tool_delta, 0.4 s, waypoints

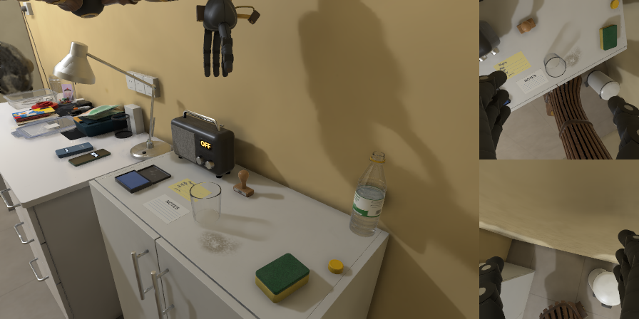R -20 110 -127, 53 83 -19, -45 9 -89, 126, tips 0 -75 145, 23 74 147, 0 74 147, -23 74 147. L -42 126 735, 2 97 -26, 27 -25 -93, 117, tips 0 68 146, 23 -66 147, 0 -66 147, -23 -66 147. Camera 503, 0 45 89, 100 0 0

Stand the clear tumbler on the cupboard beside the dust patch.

R500500500 L512526563467494464494t500493501i500503500m500503500r500503500
